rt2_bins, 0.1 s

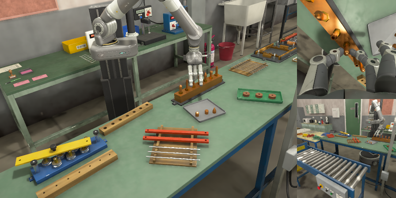R 205 520 127, 1 -1 -100, 100 -8 1, 13, tips 0 -18 175, 30 94 176, 0 18 177, -30 99 175. Base. Camera 1590 191 801, -87 2 -50, 7 99 -9

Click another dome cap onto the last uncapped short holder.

0 128 128 126 128 128 128 255 128 128 128 128 128 128 128 128 128 128 128 128 128 128 128
